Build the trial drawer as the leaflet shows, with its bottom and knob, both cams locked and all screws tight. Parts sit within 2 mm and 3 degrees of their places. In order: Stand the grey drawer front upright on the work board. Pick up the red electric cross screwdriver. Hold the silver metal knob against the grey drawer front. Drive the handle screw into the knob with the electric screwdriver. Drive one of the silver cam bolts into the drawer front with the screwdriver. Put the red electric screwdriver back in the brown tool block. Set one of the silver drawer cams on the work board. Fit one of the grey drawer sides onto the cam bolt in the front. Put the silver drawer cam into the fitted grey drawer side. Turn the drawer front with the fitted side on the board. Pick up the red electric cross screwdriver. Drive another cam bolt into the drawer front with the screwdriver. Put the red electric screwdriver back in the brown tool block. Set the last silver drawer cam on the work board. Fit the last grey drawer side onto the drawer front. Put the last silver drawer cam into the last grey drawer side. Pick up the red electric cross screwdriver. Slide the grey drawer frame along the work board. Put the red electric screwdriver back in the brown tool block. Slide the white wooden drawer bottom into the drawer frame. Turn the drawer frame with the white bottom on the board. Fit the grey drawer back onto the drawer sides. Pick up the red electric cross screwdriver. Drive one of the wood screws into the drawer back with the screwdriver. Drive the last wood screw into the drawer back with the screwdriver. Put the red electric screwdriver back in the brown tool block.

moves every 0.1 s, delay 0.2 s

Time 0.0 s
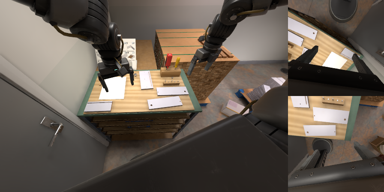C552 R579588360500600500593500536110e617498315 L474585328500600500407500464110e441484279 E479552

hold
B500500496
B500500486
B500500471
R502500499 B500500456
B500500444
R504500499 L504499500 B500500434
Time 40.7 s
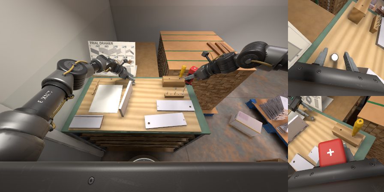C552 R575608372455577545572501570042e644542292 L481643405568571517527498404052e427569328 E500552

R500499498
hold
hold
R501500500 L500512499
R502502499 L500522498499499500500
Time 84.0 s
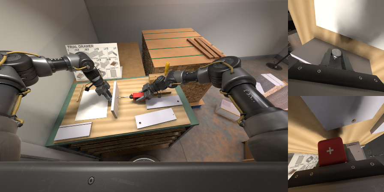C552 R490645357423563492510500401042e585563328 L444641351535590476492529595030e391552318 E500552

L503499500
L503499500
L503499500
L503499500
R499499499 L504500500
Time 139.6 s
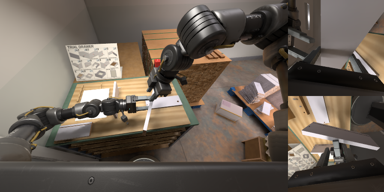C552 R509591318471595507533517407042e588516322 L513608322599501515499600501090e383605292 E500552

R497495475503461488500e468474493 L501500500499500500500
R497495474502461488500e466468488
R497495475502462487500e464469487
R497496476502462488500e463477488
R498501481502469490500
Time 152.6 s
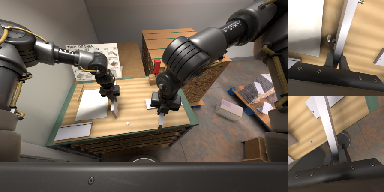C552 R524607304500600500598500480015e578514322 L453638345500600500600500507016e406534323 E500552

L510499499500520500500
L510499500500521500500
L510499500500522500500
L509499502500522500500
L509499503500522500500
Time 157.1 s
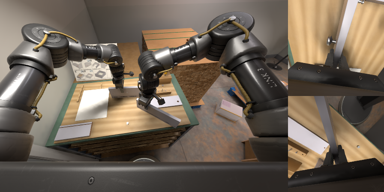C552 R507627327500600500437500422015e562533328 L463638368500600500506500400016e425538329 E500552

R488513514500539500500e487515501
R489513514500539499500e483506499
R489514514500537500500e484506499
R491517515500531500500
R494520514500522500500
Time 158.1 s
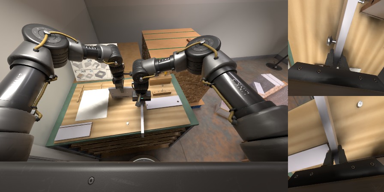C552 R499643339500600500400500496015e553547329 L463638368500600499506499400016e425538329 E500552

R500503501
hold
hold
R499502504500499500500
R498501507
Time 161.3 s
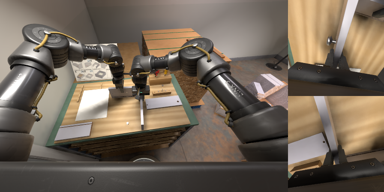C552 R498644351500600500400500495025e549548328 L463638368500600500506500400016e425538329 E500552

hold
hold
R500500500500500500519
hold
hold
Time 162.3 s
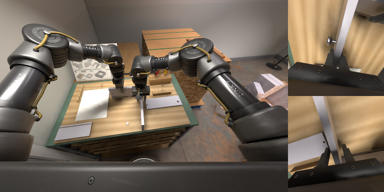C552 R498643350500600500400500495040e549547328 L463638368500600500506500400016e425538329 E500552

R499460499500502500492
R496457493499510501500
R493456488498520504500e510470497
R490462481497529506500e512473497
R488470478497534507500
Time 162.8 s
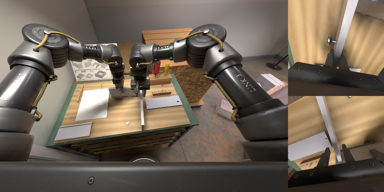C552 R497625349498600499400498507032e552535328 L463638368500600500506500400016e425538329 E500552

R486482476496537507500
R486490478496538507500
R486499478496539507500e511508503
R486504478496538507500e508505502
R486508477496539508500
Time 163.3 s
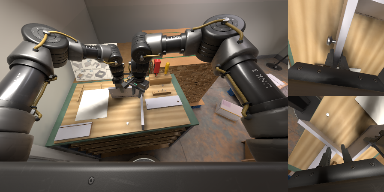C552 R490616338486599499422489561032e559533328 L463638368500600500506500400016e425538329 E500552

R486510478496539508500
R487511478496539508500
R487512479496538507500
R487515478497538507500
R486519478497539507500e488522501
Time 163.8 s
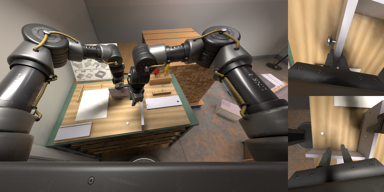C552 R484621328475597506475488596032e560541330 L463638368500600500506500400016e425538329 E500552

R487523478497538508500e483524500
R488528480496538508500e481527499
R488538479496538508500e476534496
R489545480497537507500
R490542483497532506500
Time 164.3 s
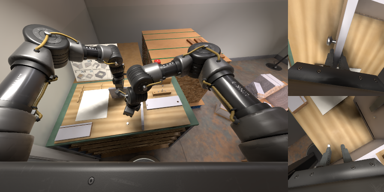C552 R478632319471594518537494593032e552553329 L463637368500600500506500400016e425538329 E500552

R493535486498524505500
R496520492499514503500
R499509496500506501500
R500501500
hold
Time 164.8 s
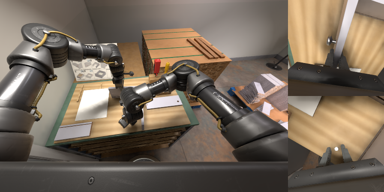C552 R475647313472593525567500574032e544566326 L463638368500600500506500400016e425538329 E500552

hold
hold
hold
R499500499
hold
hold
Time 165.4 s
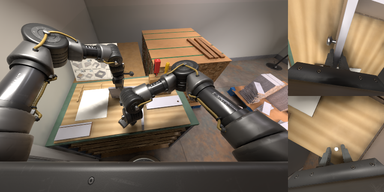C552 R475647313472593525567500574032e544566326 L463638368500600500506500400016e425538329 E500552

hold
R500500499500486500500
R499499498500474500500
R500499499500476500500
hold
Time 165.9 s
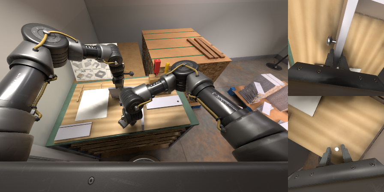C552 R475647313470593523559500581032e548566327 L463638368500600500506500400016e425538329 E500552

R500500499
hold
hold
hold
R501509499
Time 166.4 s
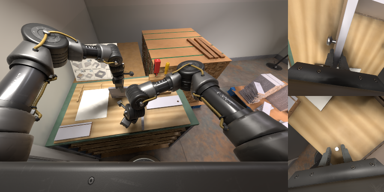C552 R474647313467593517546500589032e550566328 L463638368500600500506500400016e425538329 E500552

R501517498
R501519498
R500512499
R501507499
hold
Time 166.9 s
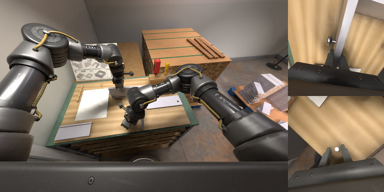C552 R475652312467593517546500589032e550571327 L463638368500600500506500400016e425538329 E500552

R500500500
R500499500500500501468
hold
hold
hold
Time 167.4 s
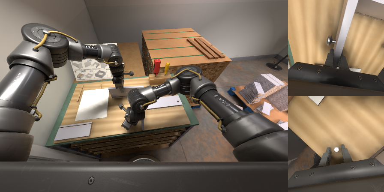C552 R475653312466593517546500589032e551572327 L463638368500600500506500400016e425538329 E500552

hold
hold
hold
hold
hold
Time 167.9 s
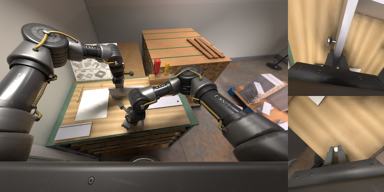C552 R475653312466592517546500589012e551572327 L463638368500600500506500400016e425538329 E500552

hold
R500491500e498488502
R500481499500499500500e496482502
R502468498500495500500e502473505
R506460495500489500500e509468506
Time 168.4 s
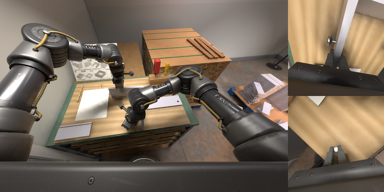C552 R475650312466592517546500589012e551569327 L463638368500600500506500400016e425538329 E500552

R512451493501481500500e520462508
R516446489502473501500e528458507
R520444488503467501500e536460505 Le500500500
R521444489504464503500e540462502
R521449493506462505500
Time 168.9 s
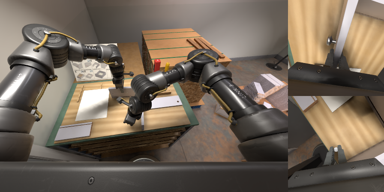C552 R480628308461592508514498599012e560552330 L463638368500600500506500400016e425538329 E500552

R521455498509461507500
R521464503511461510500
R519472507513462512500
R518480511515463513500
R516485514518465514500
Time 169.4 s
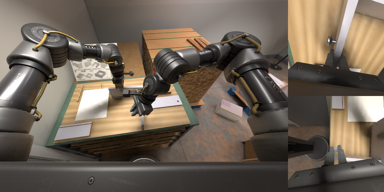C552 R490607308450586494456481588012e583543329 L463637368500600500506500400016e425538329 E500552

R515490516520467515500
R515494517521468515500e543517488
R515497519523470515500e539517486 Le500498500
R514500521525471516500e536518486
R513504522527472516500
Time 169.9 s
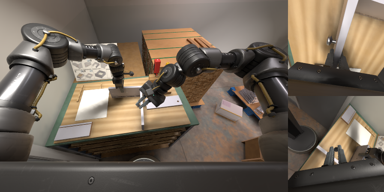C552 R498603317434574489428441536012e604550323 L463638368500600500506500400016e425538329 E500552

R513508524528473515500
R512511525530475515500
R512513526531476515500
R511516527532477514500
R511520530533478513500
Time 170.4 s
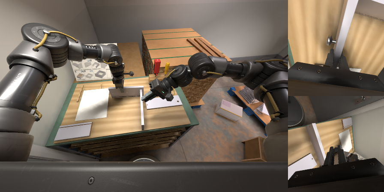C552 R503607327423563490440423480012e617560316 L463638368500600500506500400016e425538329 E500552

R510525532534479512500
R510530534535480512500e503520494
R510535536536481511500e498519497
R510538537536482511500e493519500
R509542539536483510500
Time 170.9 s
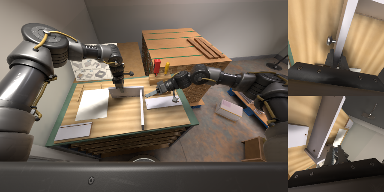C552 R508619342414551493471441425012e620570313 L463638368500600500506500400016e425538329 E500552

R508543539536484510500
R506543539536484509500
R503540535533486508500
R491527523522491505500
R481513509511496503500
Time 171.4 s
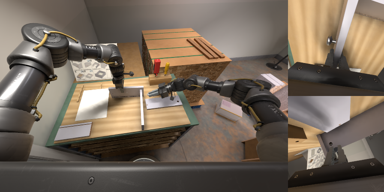C552 R512641362408539495503494400012e610580315 L463638368500600500506500400016e425538329 E500552

R478502500
R485499499
R492499499
hold
hold
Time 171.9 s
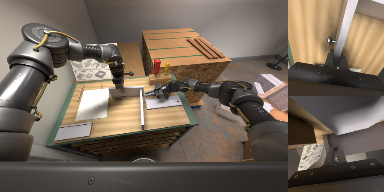C552 R505642363408538495505500400012e603583318 L463638368500600500506500400016e425538329 E500552

hold
R499499499
R497499498
R495499498
R494500499
hold
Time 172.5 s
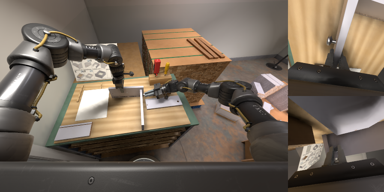C552 R504642363408538495505500400012e603584318 L463638368500600500506500400016e425538329 E500552

hold
hold
R499499499
R498500499
R497500499
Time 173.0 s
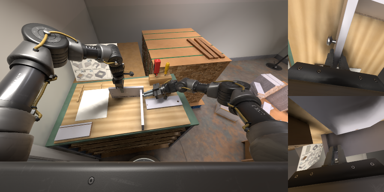C552 R503642363408538495505500400012e602584318 L463638368500600500506500400016e425538329 E500552

R497500499
R497499499
R497499499
R497500499
R496500499
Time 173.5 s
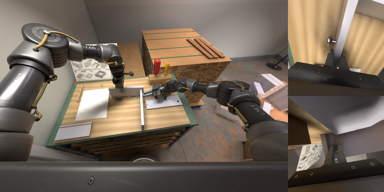C552 R501642362408538495505500400012e601584318 L463638368500600500506500400016e425538329 E500552

hold
hold
hold
R500500499500500500514
hold
hold
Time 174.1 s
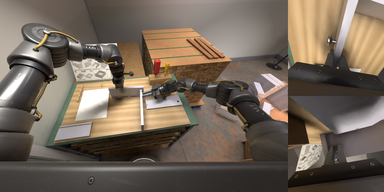C552 R500642362408538495505500400012e601584318 L463638368500600500505500400016e425538329 E500552

R500500500
hold
hold
R501500500
R507500500
R512499501
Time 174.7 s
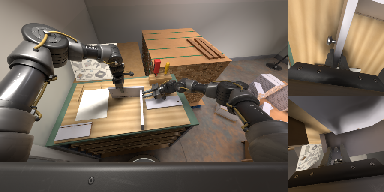C552 R500642362408538495505500400026e601584318 L463638368500600500505500400016e425538329 E500552

R511499500
hold
hold
R500500500
hold
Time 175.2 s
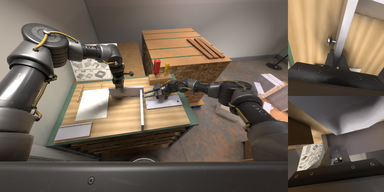C552 R504642362408538495505500400026e603584318 L463638368500600500505500400016e425538329 E500552

R507495501498501499540
R518487502496503499540
R523480504489508497540
R517480505478515495540
R507481506470521493500
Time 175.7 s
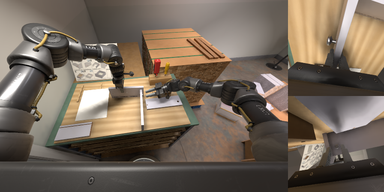C552 R510638363408540498498490400053e608581316 L463638368500600500505500400016e425538329 E500552

R503483507466524492500
R502484507467524492500
R503484507467525493500
R503485506468526494500
R504486507468527494500
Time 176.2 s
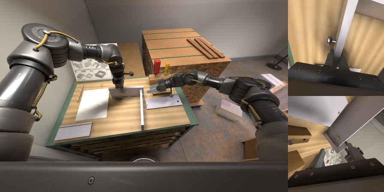C552 R512630367415552508459445427072e612576316 L463638368500600500505500400016e425538329 E500552

R504487507469529495500
R503488507470530496500
R503490506471531497500 L500499500500500500510
R504490507472532497500e496489505 L500499500500500500506
R504490507473533498500
